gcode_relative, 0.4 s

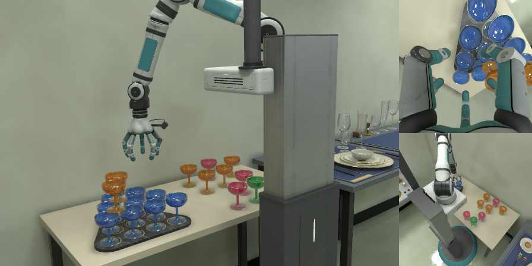R 408 349 1005, 0 1 -100, 19 98 1, 100, tips 0 -58 146, 55 -18 146, 34 47 146, -34 47 146, -56 -18 146. Base. Camera -978 1059 1398, 80 -57 -20, -59 -81 -3

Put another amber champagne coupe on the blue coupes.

G91 G1 X15.9 Y-88.6 Z-24.7 A0.0 B0.0 C0.0 S100.4
